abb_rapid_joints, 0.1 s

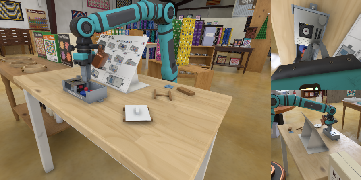R joints 14 14 92 0 74 -124, 769 -171 69, 0 0 -100, -94 -35 0, 26. Base. Camera 1200 398 277, -78 -52 -36, -56 82 4
MoveAbsJ [13.6,13.9,92.3,0.2,73.7,-124.2], vmax, fine, tool0;
g_MoveTo 26.5;
Set_base [0.0,0.0,0.0];

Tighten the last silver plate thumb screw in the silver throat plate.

MoveAbsJ [13.6,13.9,92.3,0.2,73.8,-160.2], vmax, fine, tool0;
Set_base [-0.1,0.0,0.0];
